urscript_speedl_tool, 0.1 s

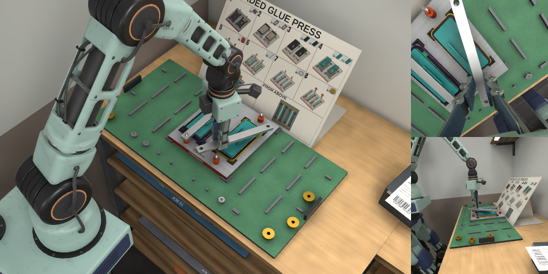R 47 1042 826, 1 100 -1, 39 -1 -92, 19. Base. Camera 1137, 1 78 62, 100 -1 0

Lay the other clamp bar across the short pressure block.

speedl(in_tool([0.072, 0.003, 0.007, 0.02, 0.05, -1.08]), a=5)
rq_move(238)
set_base([0.000, 0.000, 0.00])
